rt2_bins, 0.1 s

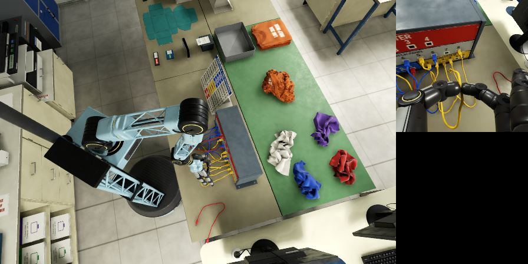R 248 -493 227, 22 -62 -75, -91 -41 7, 0, tips 0 -14 158, 30 107 171, 0 7 160, -30 95 177. Camera -26 -639 1659, 30 22 -93, 48 -88 -5

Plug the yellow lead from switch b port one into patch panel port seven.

0 121 122 124 130 129 120 255 128 128 128 128 128 128 128 127 128 128 128 128
